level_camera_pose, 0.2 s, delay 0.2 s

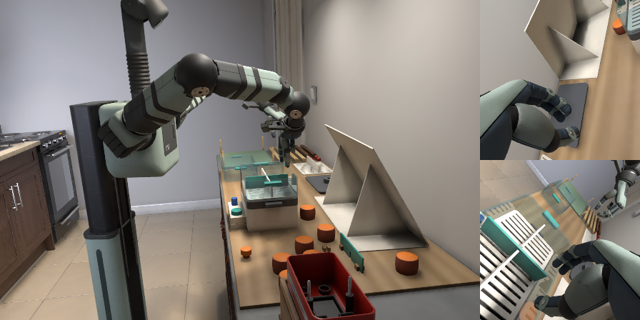R 121 259 1046, -1 100 4, -6 -4 100, 42, tips 13 12 104, 20 67 105, 5 67 105, -9 33 55. L 133 244 1410, 0 100 0, -82 0 57, 16, tips 13 -25 104, 20 -54 105, 5 -53 105, -8 -34 55. Base. Camera 462, -1 23 97, 100 6 0
R530565512499600504494496600042t500500500i500500500m500500500r500500500 L533561603500600500418500557016t500500500i500500500m500500500r500500500 B500500500

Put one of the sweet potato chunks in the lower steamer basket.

R542569494500600503511497599056t500492500i500506500m500506500 L533561602500600500418500557016r500500499
